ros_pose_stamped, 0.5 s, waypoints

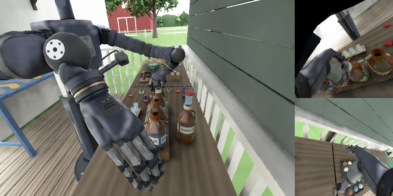R 631 -440 347, 0 0 -100, 95 -30 0, 96, tips 15 -26 115, 21 120 115, 4 120 116, -13 121 113, -28 116 93. L 505 99 234, 0 0 -100, 91 41 -1, 34, tips 16 -23 124, 23 -71 125, 6 -71 125, -10 -43 56, -22 -42 51. Base. Camera 752 -597 583, -37 80 -48, 92 39 -6
right_pose: {position: {x: 0.6308, y: -0.4401, z: 0.3472}, orientation: {x: -0.807, y: -0.591, z: -0.002, w: 0.000}}
right_gripper: {position: 0.0960}
right_thumb: {thumb_x: 0.0147, thumb_y: -0.0259, thumb_z: 0.1150}
right_index: {index_x: 0.0212, index_y: 0.1201, index_z: 0.1150}
right_middle: {middle_x: 0.0039, middle_y: 0.1202, middle_z: 0.1165}
right_ring: {ring_x: -0.0126, ring_y: 0.1210, ring_z: 0.1129}
right_little: {little_x: -0.0281, little_y: 0.1160, little_z: 0.0933}
left_pose: {position: {x: 0.5053, y: 0.0994, z: 0.2337}, orientation: {x: -0.545, y: -0.838, z: 0.002, w: 0.001}}
left_gripper: {position: 0.0337}
left_thumb: {thumb_x: 0.0155, thumb_y: -0.0226, thumb_z: 0.1242}
left_index: {index_x: 0.0232, index_y: -0.0714, index_z: 0.1250}
left_middle: {middle_x: 0.0061, middle_y: -0.0713, middle_z: 0.1252}
left_ring: {ring_x: -0.0103, ring_y: -0.0429, ring_z: 0.0562}
left_little: {little_x: -0.0220, little_y: -0.0417, little_z: 0.0508}
base: {forward: 0.0000, left: 0.0000, turn_left: 0.000}

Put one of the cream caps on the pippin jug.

right_pose: {position: {x: 0.6306, y: -0.4404, z: 0.3471}, orientation: {x: -0.807, y: -0.591, z: -0.002, w: 0.000}}
right_thumb: {thumb_x: 0.0147, thumb_y: -0.0261, thumb_z: 0.1149}
right_index: {index_x: 0.0211, index_y: 0.1201, index_z: 0.1150}
right_middle: {middle_x: 0.0039, middle_y: 0.1202, middle_z: 0.1164}
right_ring: {ring_x: -0.0126, ring_y: 0.1212, ring_z: 0.1129}
right_little: {little_x: -0.0283, little_y: 0.1174, little_z: 0.0925}
left_pose: {position: {x: 0.5051, y: 0.0981, z: 0.2335}, orientation: {x: -0.545, y: -0.838, z: 0.002, w: 0.000}}
left_gripper: {position: 0.0387}
left_thumb: {thumb_x: 0.0153, thumb_y: -0.0194, thumb_z: 0.1244}
left_index: {index_x: 0.0236, index_y: -0.0749, index_z: 0.1253}
left_middle: {middle_x: 0.0061, middle_y: -0.0749, middle_z: 0.1253}
left_ring: {ring_x: -0.0106, ring_y: -0.0424, ring_z: 0.0560}
left_little: {little_x: -0.0216, little_y: -0.0417, little_z: 0.0507}
